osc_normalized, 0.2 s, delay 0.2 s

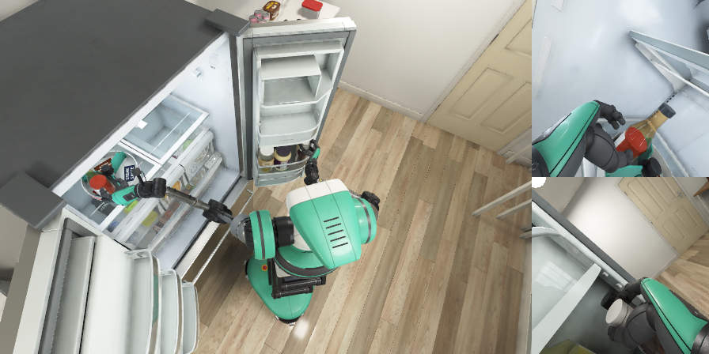R 508 -109 424, 91 40 -7, 40 -92 -1, 36, tips 15 19 124, 24 70 125, 6 71 125, -10 42 56, -22 42 51. L 274 775 600, 68 64 -35, 69 -73 1, 44, tips 15 -17 124, 24 -76 125, 6 -76 125, -10 -40 66, -22 -39 59. Base. Camera -319 283 1615, 47 -11 -87, -16 -99 4

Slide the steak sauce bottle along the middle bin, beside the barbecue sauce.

[-0.002, 0.001, -0.006, 0.000, 0.000, 0.000, 0.55, 0.000, 0.000, 0.000, 0.000, 0.000, 0.000, 0.000, 0.000, 0.000, 0.000, 0.000, 0.000, 0.000, 0.000, 0.000, 0.109, 0.033, -0.142, -0.030, 0.028, 0.132, 0.09, 0.000, 0.000, 0.000, 0.000, 0.000, 0.000, 0.000, 0.000, 0.000, 0.000, 0.000, 0.000, 0.000, 0.000, 0.000, 0.000, 0.000, 0.000]
